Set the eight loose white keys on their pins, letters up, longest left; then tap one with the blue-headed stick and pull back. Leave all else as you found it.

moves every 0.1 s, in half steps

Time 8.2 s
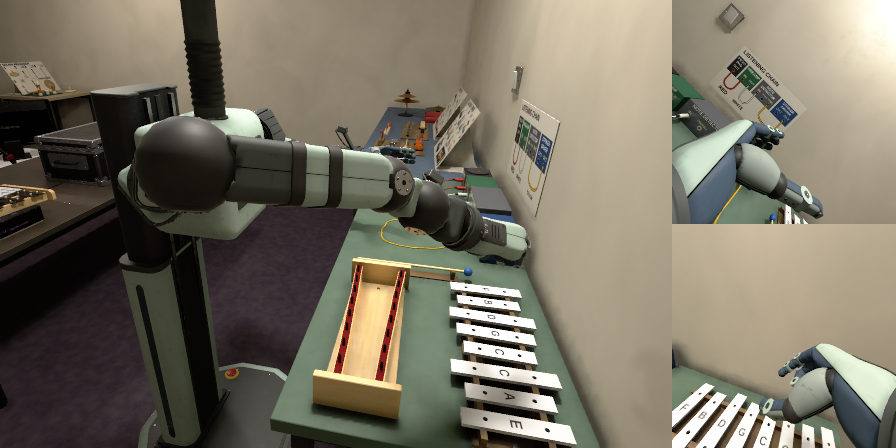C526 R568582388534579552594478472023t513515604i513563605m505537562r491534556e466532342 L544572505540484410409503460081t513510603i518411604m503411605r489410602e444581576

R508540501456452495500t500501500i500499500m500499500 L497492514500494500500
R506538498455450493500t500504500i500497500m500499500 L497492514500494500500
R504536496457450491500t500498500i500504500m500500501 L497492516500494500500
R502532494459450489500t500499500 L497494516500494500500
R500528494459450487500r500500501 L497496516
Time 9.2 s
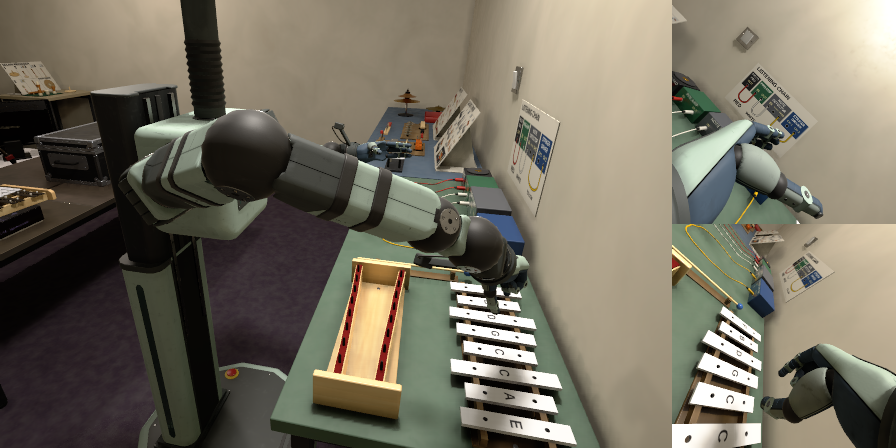C526 R570600383528596506561477576020t513517604i513562605m505536563r491534556e478532351 L544571514549484414413503450081t513510603i518411604m503411605r489410602e436582574

R493516492465448484500 L497508514
R495514492467448484500 L497510512500496498500
R496512494471452486500 L497510510500496498500
R496510494475460488500 L497508508
R496506496483472491500 L496506504
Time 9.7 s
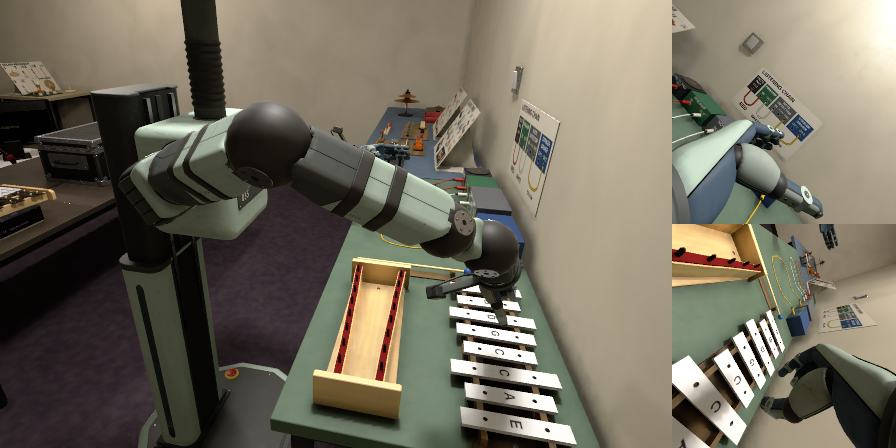C526 R569603381540592496524494597020t513517604i513562605m505536563r491534556e483530356 L544573517551484415415504448081t513510603i518411604m503411605r489410602e434583573

R496502498492484495500 L496502502500498500500
L498500500
hold
R498500500500500500500
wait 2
R496498498
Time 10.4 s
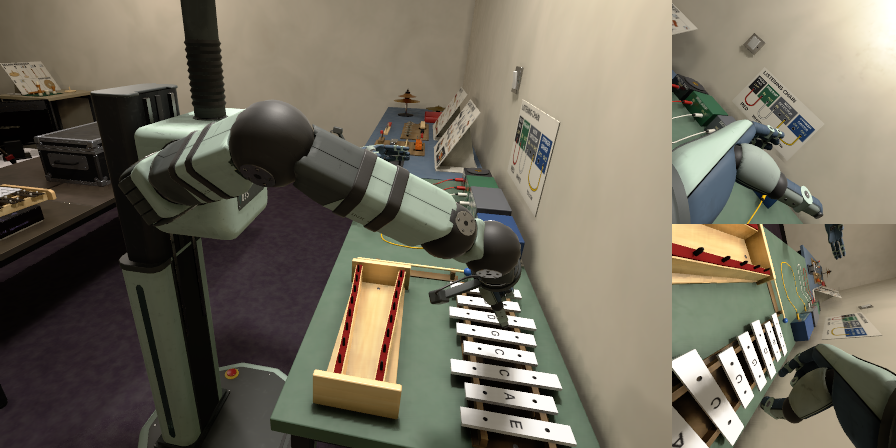C526 R569604381542591495517497599020t513517604i513562605m505536563r491534556e484530357 L544574517552484416415504447081t513510603i518411604m503411605r489410602e434583573

L496498498
L494496498
R498498500
hold
hold
R502508494
